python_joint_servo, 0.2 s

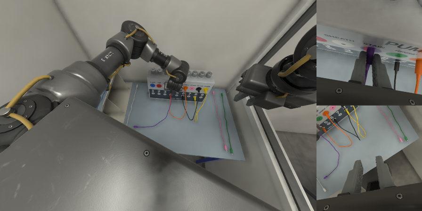R joints 141 16 -99 137 -67 20 33, 389 -109 1352, 34 0 -94, 0 -100 0, 25. L joints 89 14 -119 96 -71 -38 17, 601 180 1028, 53 21 -82, 37 -93 0, 12. Torso joints 927. Base. Head 28 58. Camera 111 32 1608, 46 25 -85, 47 -88 0
right.servo_j([2.466, 0.283, -1.732, 2.395, -1.175, 0.348, 0.571])
right.gripper.move(0.025)
left.servo_j([1.548, 0.237, -2.069, 1.668, -1.234, -0.659, 0.293])
left.gripper.move(0.012)
torso.move(0.927)
base.move(0.000, 0.000, 0.000)
head.move(0.489, 1.018)

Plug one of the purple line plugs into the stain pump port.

right.servo_j([2.467, 0.284, -1.731, 2.398, -1.174, 0.348, 0.575])
left.servo_j([1.548, 0.234, -2.069, 1.675, -1.241, -0.663, 0.304])
left.gripper.move(0.000)
head.move(0.489, 1.015)
